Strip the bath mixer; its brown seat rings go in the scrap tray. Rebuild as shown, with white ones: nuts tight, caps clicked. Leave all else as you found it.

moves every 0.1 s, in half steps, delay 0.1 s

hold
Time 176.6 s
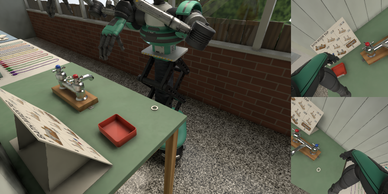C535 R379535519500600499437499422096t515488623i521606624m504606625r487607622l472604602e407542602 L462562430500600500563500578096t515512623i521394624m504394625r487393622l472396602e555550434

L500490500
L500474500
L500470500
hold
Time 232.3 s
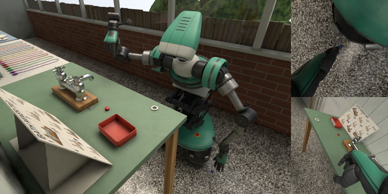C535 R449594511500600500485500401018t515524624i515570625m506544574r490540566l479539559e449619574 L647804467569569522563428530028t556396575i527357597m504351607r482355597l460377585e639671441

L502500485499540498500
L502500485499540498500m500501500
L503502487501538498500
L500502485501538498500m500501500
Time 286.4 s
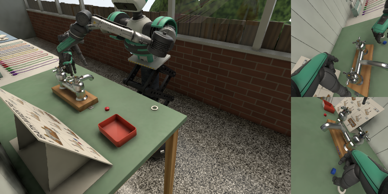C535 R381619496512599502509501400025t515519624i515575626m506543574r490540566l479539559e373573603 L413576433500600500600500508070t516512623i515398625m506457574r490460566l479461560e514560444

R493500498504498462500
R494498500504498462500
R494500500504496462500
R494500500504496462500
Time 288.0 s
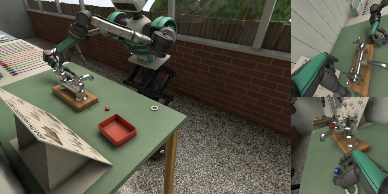C535 R380626496574567512516500401025t515519624i515575626m506543574r490540566l479539559e372585589 L413576433500600500600500508070t516512623i515398625m506457574r490460566l479461560e514560444

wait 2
Rt500501500i500499500
Rt500506500i500495500
hold
Ri500494500
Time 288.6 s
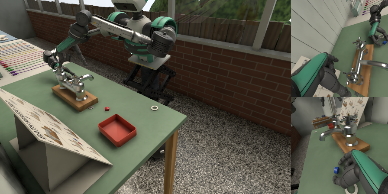C535 R380626496573567512516500401019t515523624i515572626m506543574r490540566l479539559e372585589 L413576433500600500600500508070t516512623i515398625m506457574r490460566l479461560e514560444

Rt500504500i500494500
Rt500503500i500494500
Rt500504500i500494500
Rt500504500i500494500
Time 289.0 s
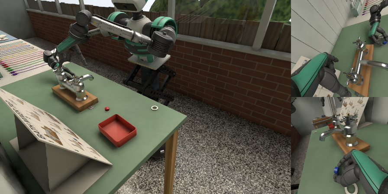C535 R380626496573567512516500401012t515527624i515565626m506543574r490540566l479539559e372585589 L413576433500600500600500508070t516512623i515398625m506457574r490460566l479461560e514560444

Rt500504500i500494500
Rt500499500i500497500
Rt500504499i501494498m500500499r500500499
Rt501509498i502491497m500500497r500500497l500500498
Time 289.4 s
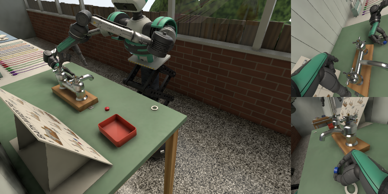C535 R380626496573567512516500401010t515527625i515561626m506543574r490540566l479539559e372585589 L413576433500600500600500508070t516512623i515398625m506457574r490460566l479461560e514560444

Rt501511497i501491497l501500497
Rt501513497i501491497m500500497r500500497
Rt501512497i501490497m500500497r500500497l501501497
Rm500500497r500500497
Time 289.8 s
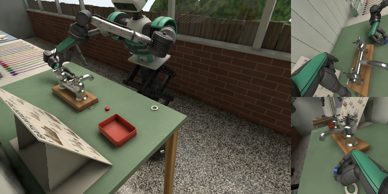C535 R380626496573567512516500401008t515529624i515561625m506544570r490540562l479539556e372585589 L413576433500600500600500508070t516512623i515398625m506457574r490460566l479461560e514560444

Rt501510497m500500497r500500497l500500498
Rt501511497m500500497r500500497l500500498
hold
R500492500m500500497r500501497l500501498
R500484500
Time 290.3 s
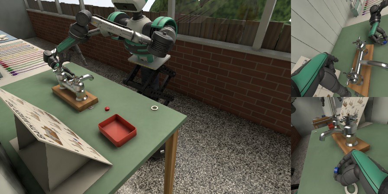C535 R380626496573567512516500401008t515529624i515561626m506544567r490540559l479540553e372585589 L413576433500600500600500508070t516512623i515398625m506457574r490460566l479461560e514560444

R501484502498500507500m500500497
R502490501497500518500m500501498r500501499l500501499
R504494501495500528500
R506494500495500533500
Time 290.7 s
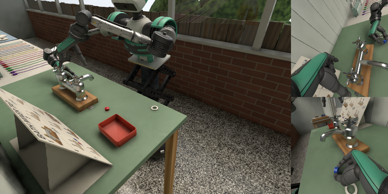C535 R380624496568573511516500401009t515529624i515561626m506545563r490541557l478541552e372582592 L413576433500600500600500508070t516512623i515398625m506457574r490460566l479461560e514560444

R507496502494500537500r499501499l500501499
R507496502494500537500
R507496502494500537500
R509496502494500537500
